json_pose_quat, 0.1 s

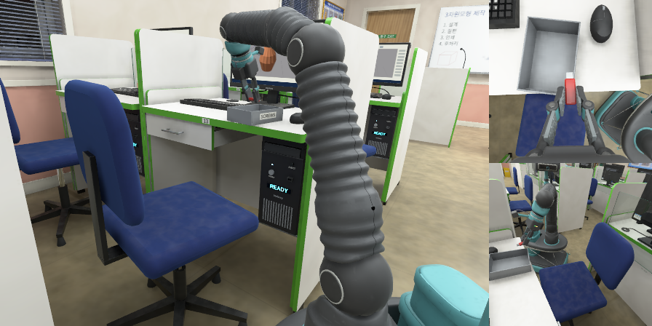R 148 -606 849, -35 -34 -87, -71 71 1, 18. Camera 335 396 954, -16 -93 -32, -99 15 4
{"arm": {"position": [0.148, -0.606, 0.849], "rotation": [0.232, 0.371, -0.894, 0.093], "gripper": 0.018}}

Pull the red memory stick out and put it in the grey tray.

{"arm": {"position": [0.148, -0.647, 0.847], "rotation": [0.220, 0.371, -0.897, 0.091], "gripper": 0.000}}
